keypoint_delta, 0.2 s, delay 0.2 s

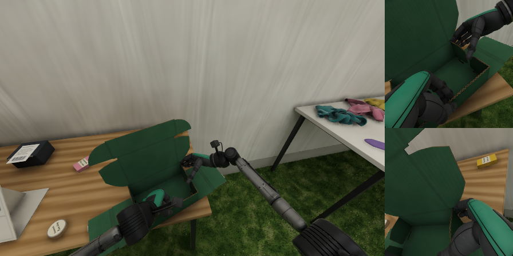R -39 540 372, -75 46 -48, -44 20 87, 96, tips 15 -12 123, 21 108 123, 4 105 125, -13 106 122, -28 104 103. L -82 557 225, 32 95 0, 25 -8 -97, 0, tips 18 -39 123, 22 -52 124, 6 -49 124, -12 -45 120, -27 -50 109. Base. Head -2 36. Camera 1398, 0 62 78, 100 0 0

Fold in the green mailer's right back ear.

R499500500t500500500i501498501m500499500r500500500l500499500 L500510500499500497499501497t502467482i498518491m499508496r500502499l500500500 B500500500
